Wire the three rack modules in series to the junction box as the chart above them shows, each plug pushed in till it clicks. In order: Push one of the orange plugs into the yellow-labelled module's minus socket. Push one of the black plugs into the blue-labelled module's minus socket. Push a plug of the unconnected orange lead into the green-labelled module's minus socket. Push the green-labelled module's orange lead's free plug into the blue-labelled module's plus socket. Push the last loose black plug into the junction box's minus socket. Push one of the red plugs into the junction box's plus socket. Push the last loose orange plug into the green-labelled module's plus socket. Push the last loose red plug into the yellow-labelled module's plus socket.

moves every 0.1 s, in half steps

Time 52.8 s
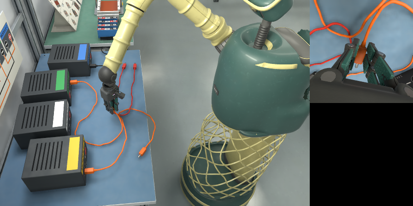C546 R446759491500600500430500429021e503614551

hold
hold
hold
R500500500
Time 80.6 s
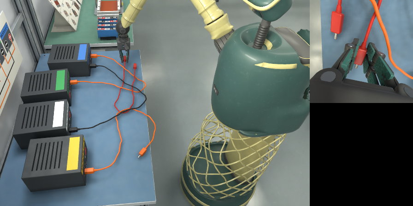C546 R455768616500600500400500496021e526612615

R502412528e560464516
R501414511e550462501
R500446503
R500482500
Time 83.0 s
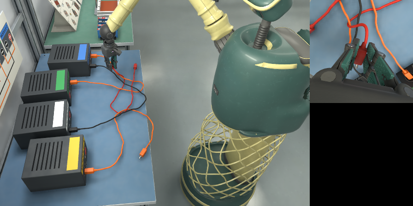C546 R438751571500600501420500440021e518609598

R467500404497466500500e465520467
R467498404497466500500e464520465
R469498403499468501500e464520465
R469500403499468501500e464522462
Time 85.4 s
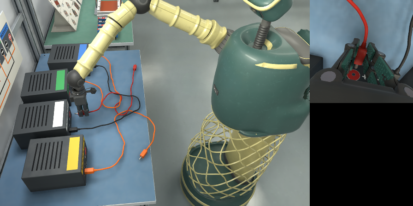C546 R407767491500600499517500401021e484643558

R500500506
R500500500
hold
hold
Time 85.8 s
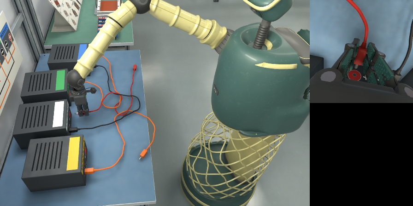C546 R407767492500600499517499401021e484643558

R488498495501500499500
R475498492
R474500490
R480500493
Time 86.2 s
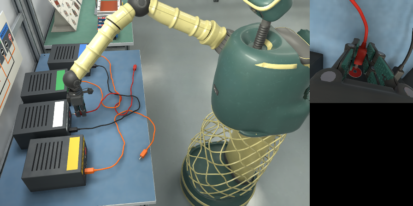C546 R403767491501600500517500401021e483646555

R484498497
R483498498
R480500496
R477500496
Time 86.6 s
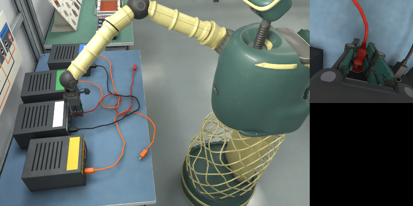C546 R400767490501600500517500401021e481649554

R477500496
R477500496
R480500496500500503500
hold
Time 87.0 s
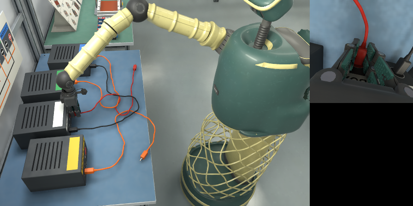C546 R397767489501600500517500401021e480651552

hold
R496500499
R503500500
R506500500e502496510
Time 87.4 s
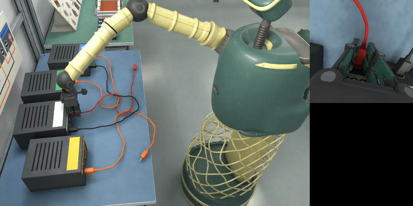C546 R397767489501600500517500401021e481650552

hold
hold
R504498501
R504498501500500500522
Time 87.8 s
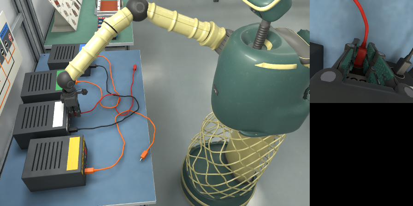C546 R397767489500600500517500401021e481651553

hold
hold
hold
hold
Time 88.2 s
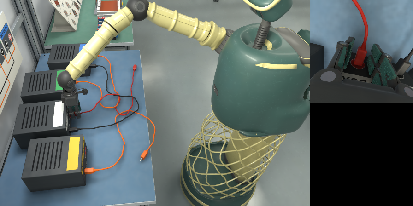C546 R397767490500600500517500401043e481650553

R500500497
hold
R501500499
hold
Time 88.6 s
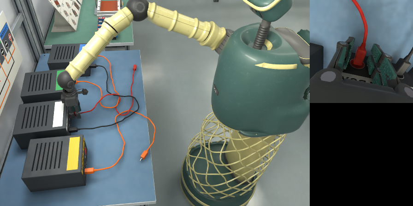C546 R397767489500600500517500401043e481650553

R503496500
R506476500
R514456499500498500500
R538446491500496500500
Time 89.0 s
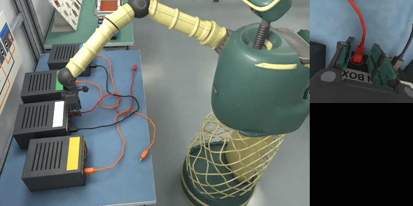C546 R400761489500600500518500402043e482647554

R562450478500494500506
R580468461500486500500e526448504
R586486448501478499500e520462496
R589498442501474499500
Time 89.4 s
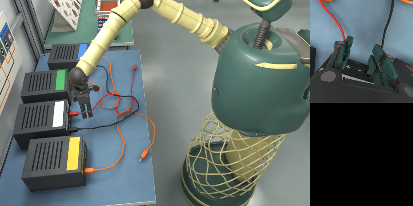C546 R417755480499600500530501405049e488635554

R587502444501472499500
R589500442500474497500
R587498441499474499500e513480479
R587500441500474500500e513482477
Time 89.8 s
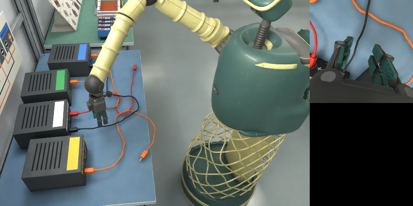C546 R436755468499600500549501413049e492629549

R589500440500474500500
R589500440500474497500
R589500440500474497500
R589502442500474500500e512488465
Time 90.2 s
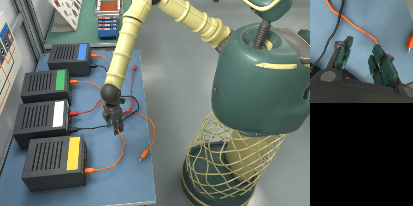C546 R453755456500600501563501423049e496624542

R589500442500474500500e512490465
R589500442500474497500
R587502441500474497500
R586510443499474499500
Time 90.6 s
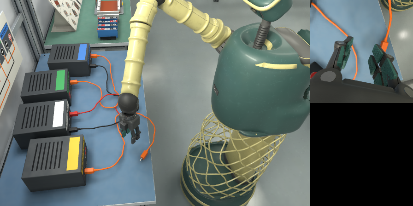C546 R473755443500600501577501437049e499622533

R582518444500474500500e508502451
R567520455500478500500
R545520470499486499500
R523512486499492499500
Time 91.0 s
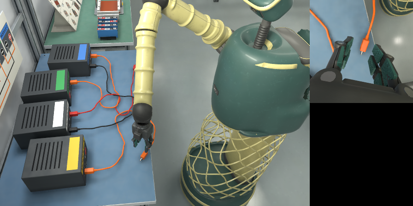C546 R488759434500600501587501450049e501623523

hold
R500500500
R500500500
R500506497500502500488
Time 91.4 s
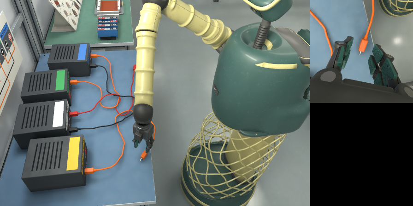C546 R488760433500600500587500451048e501623522

R499536483
R498568469500502500500
R500574473e485546457
R500556492500502500500
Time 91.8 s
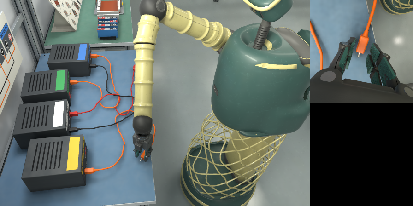C546 R488773428500600501587500450037e499630514

R502534504
R503520503
R506510505
R509504514
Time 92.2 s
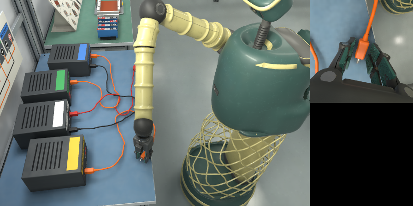C546 R489777429500600500586500449037e498633512

R511502521
R511502523
R506502514
hold
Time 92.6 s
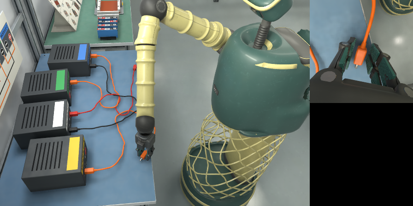C546 R491777433500600500586500449037e499631514

R501502501500500500464
hold
hold
hold
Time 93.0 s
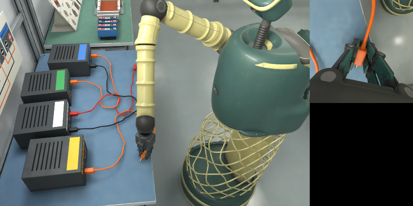C546 R491777433500600500586500449021e499630514

R500494497
R500476497
R499448499e506476527
R500418500e511462542
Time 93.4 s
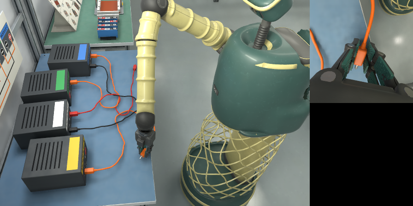C546 R491769433500600500586500449020e500627516

R501426501
R501464501
R501494499
hold
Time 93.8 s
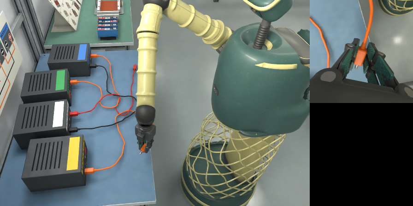C546 R491762433500600500586500449020e502623521

R500500500
hold
R493494507500502500500
R480482520500506500500
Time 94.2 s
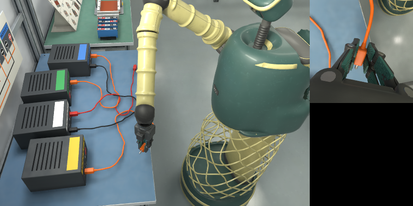C546 R490761434500600500586500448020e502622521

R464474540500510500500
R447470563500516500500e492486566
R435476573500518500500e490492574
R431488578501518499500e490496569
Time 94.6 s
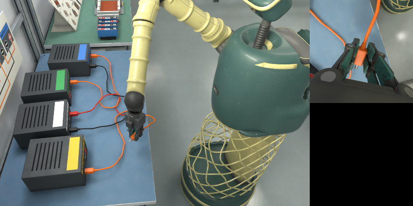C546 R479756445500600500580500440020e500620534

R431496578501518499500e491500561
R429498576501518501500e492502560
R429498576501518501500e493504558
R431498578501520501500e492504557
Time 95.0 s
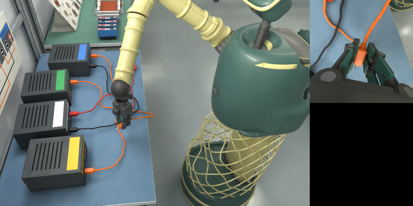C546 R464755462501600500571499429020e498621548

R430500579501520501500
R430500579501518501500
R432500576500518500500
R429498576500518500500e495514554
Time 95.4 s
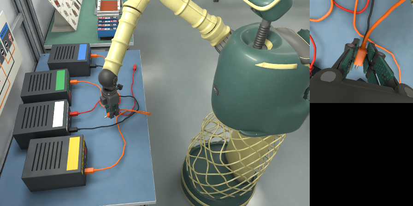C546 R447755482501600500558499419020e496622561

R431500578501518501500e494516551
R431500578501520501500e496516547
R431498575501520501500e495516541
R431498575500518500500
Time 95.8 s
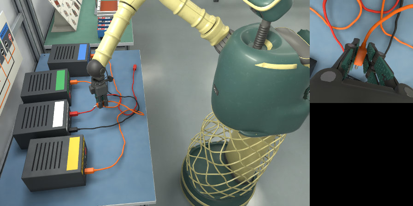C546 R431755499501600500546500411021e495627572

R431498578500518500500
R430500579501518501500
R431502575500518503500e492522533
R432508576501518501500e489530533
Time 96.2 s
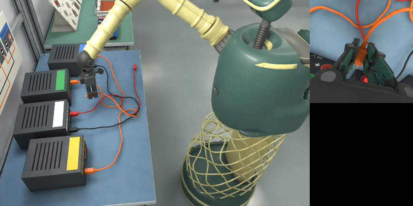C546 R416756516501600500533499405021e493631580

R433520572501518501500e484536524
R436540563501520501500
R445550544501518501500
R459548519501512501500
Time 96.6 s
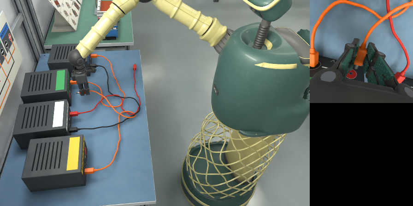C546 R402764528501600500519500402021e488641583

R476532503500506503500
R493514499
R500500497
R503498497500500500500
